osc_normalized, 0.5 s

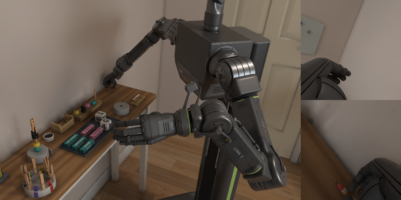R 295 -637 23, -6 -7 -100, 81 -59 0, 0, tips 15 29 91, 16 46 92, 5 36 61, -8 34 54, -18 33 48. L 451 347 451, 54 -76 -37, -84 -51 -17, 81, tips 13 10 103, 18 -89 104, 3 -89 105, -11 -90 102, -24 -88 86. Base. Camera 614 921 853, -30 -81 -49, -95 32 5

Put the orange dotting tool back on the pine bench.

[-0.014, -0.001, -0.109, -0.085, 0.046, 0.028, 1.00, 0.000, 0.000, 0.000, 0.000, 0.000, 0.000, 0.000, 0.000, 0.000, 0.000, 0.000, 0.000, 0.000, 0.000, 0.000, 0.000, 0.000, 0.000, 0.000, 0.000, 0.000, -1.00, 0.000, 0.000, 0.000, 0.000, 0.000, 0.000, 0.000, 0.000, 0.000, 0.000, 0.000, 0.000, 0.000, 0.000, 0.000, 0.000, 0.000, 0.000]
